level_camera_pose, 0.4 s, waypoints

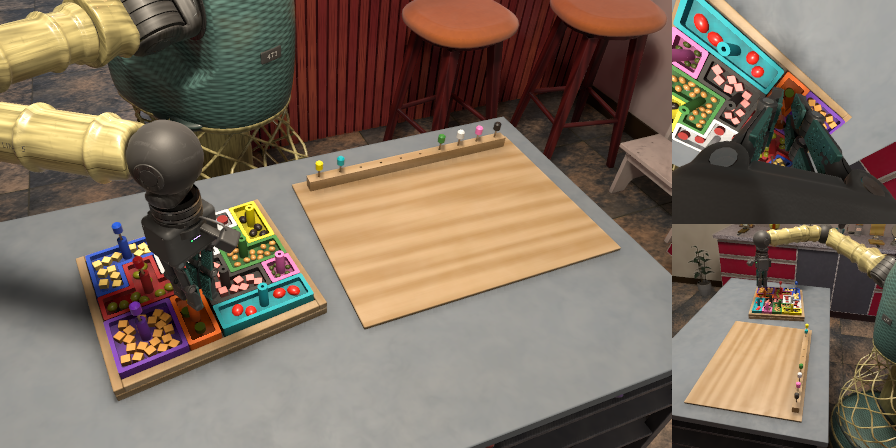R -195 629 526, -1 100 -2, -63 -2 -78, 14. Base. Camera 748, 1 69 73, 100 -2 0
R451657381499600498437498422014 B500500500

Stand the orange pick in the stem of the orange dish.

R451658381500600500437500422006
